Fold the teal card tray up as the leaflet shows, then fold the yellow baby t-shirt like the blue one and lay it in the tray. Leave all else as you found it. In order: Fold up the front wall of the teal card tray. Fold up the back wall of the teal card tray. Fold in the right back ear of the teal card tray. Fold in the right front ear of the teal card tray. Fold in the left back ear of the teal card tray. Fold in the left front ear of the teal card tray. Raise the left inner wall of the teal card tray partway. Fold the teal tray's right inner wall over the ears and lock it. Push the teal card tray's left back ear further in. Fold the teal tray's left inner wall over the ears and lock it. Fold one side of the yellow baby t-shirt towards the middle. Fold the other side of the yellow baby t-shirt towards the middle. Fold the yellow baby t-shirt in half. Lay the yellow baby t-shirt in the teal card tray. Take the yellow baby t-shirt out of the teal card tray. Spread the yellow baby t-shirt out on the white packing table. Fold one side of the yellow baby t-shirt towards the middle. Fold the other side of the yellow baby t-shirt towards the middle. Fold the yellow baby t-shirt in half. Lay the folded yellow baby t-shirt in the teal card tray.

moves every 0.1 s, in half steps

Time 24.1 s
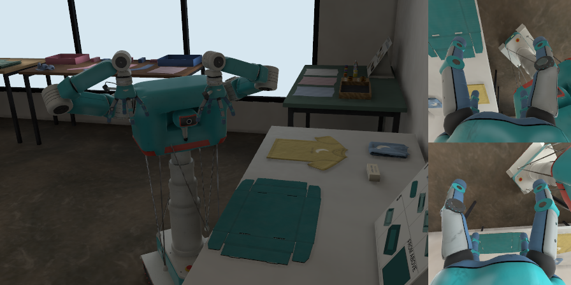C521 R409620644500600500594499535126t500427623i572500623m500572623r428500623e348601641 L493625644499600500406499465126t500573623i573500623m500427623r427500623e549599686

B503460439
B503457448
R502498500 B502455455
B502452460
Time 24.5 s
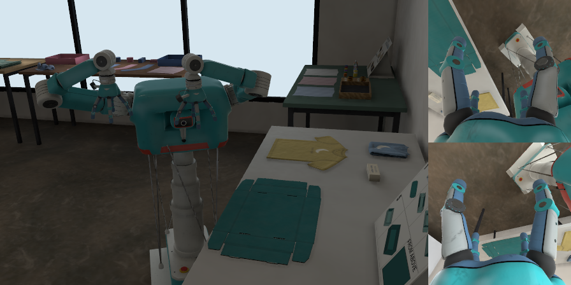C521 R393620652501600500599499515126t500427623i572500623m500572623r428500623e332601664 L474625635499600500401499486126t500573623i573500623m500427623r427500623e538599663

B501450466
B500448473
B500446477
B499445481
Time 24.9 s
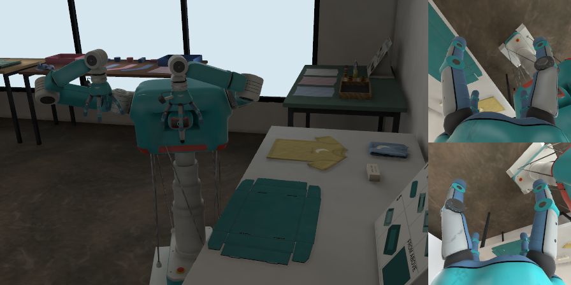C521 R385620658501600500600499502126t500427623i572500623m500572623r428500623e324601680 L464625631499600500400499498126t500573623i573500623m500427623r427500623e528599649

B499443491
B498442493
B498441500
R500498500 L500496502
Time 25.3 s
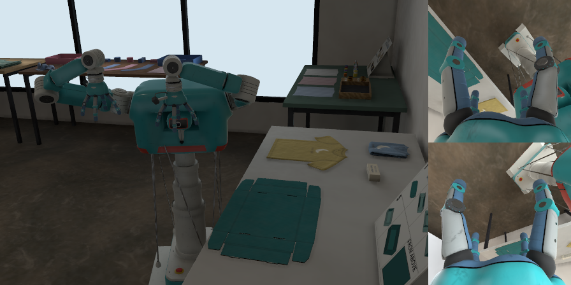C521 R382620660501600500600499498126t500427623i572500623m500572623r428500623e323601685 L459625629499600500400499503126t500573623i573500623m500427623r427500623e524599644

B501440509
B508441505
B518441513
R501500496500500500500 B525441519
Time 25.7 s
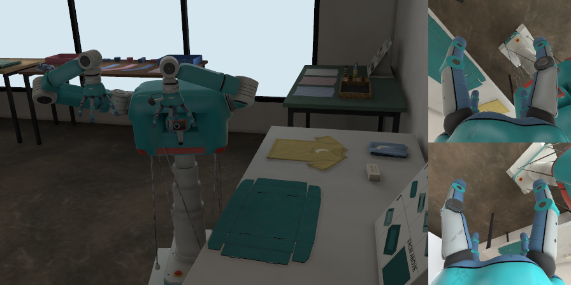C521 R380620655501600500600499496126t500427623i572500623m500572623r428500623e322601682 L456625622499600500400499505126t500573623i573500623m500427623r427500623e523599638

B533442521
B540443522
B547443522
B553445522
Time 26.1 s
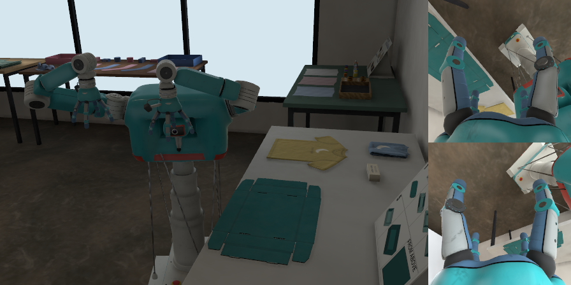C521 R379620635501600500600499495126t500427623i572500623m500572623r428500623e321601664 L455625602499600500400499505126t500573623i573500623m500427623r427500623e521599619

B557446522
B561447523
B565448523
B567449523
